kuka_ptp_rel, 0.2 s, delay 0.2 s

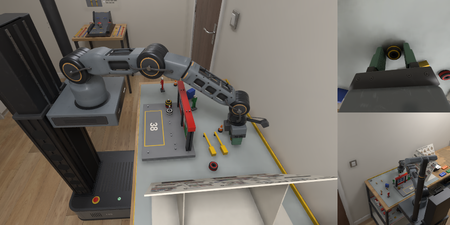R joints 17 73 45 2 53 -11, 689 -189 26, 17 -3 -98, -12 -99 0, 45. Torso joints 572. Base. Camera 375 -661 609, 4 74 -67, 100 -5 1

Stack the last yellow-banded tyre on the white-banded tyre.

GRIP(0.0)
